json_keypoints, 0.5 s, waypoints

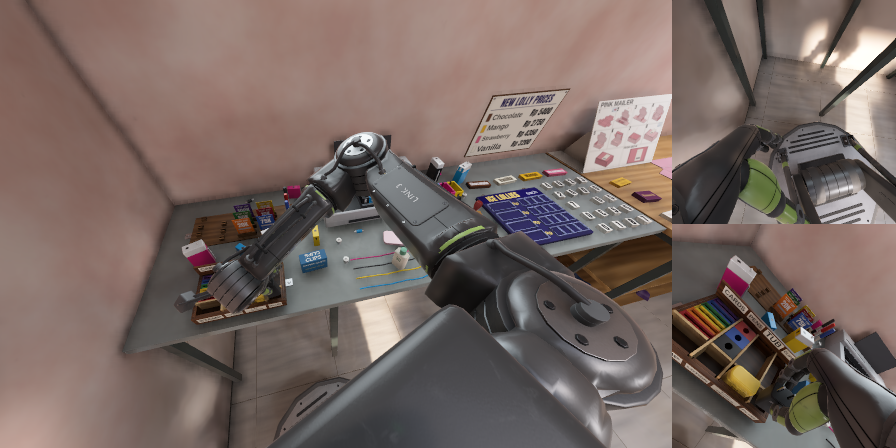R 405 -43 898, -4 -14 -99, 96 -28 0, 20, tips 15 29 124, 23 65 125, 6 64 125, -10 43 56, -22 42 51. L 109 187 631, -40 -54 -74, -85 -8 52, 96, tips 15 12 123, 21 -106 124, 4 -106 125, -13 -107 122, -28 -104 102. Base. Head -33 48. Camera 87 -42 1419, 57 -36 -74, -54 -84 0
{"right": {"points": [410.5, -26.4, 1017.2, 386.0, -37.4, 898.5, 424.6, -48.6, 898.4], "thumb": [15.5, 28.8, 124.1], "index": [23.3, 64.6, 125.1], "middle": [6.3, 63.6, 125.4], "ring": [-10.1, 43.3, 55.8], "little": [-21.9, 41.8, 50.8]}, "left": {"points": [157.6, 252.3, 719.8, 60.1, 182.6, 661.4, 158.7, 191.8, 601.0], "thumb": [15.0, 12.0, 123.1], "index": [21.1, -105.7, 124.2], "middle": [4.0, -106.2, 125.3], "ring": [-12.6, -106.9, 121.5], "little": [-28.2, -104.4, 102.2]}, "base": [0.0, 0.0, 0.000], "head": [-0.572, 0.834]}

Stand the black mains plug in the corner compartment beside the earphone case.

{"right": {"points": [415.7, -22.6, 1007.7, 398.7, -35.3, 888.9, 422.8, -42.3, 888.9], "thumb": [17.0, 51.5, 116.0], "index": [22.3, 54.7, 121.9], "middle": [5.4, 52.7, 120.4], "ring": [-10.0, 42.9, 55.8], "little": [-21.6, 41.7, 51.0]}, "left": {"points": [157.6, 252.4, 719.8, 60.2, 182.8, 661.3, 158.8, 192.0, 601.0]}, "base": [0.1, 0.0, 0.000]}
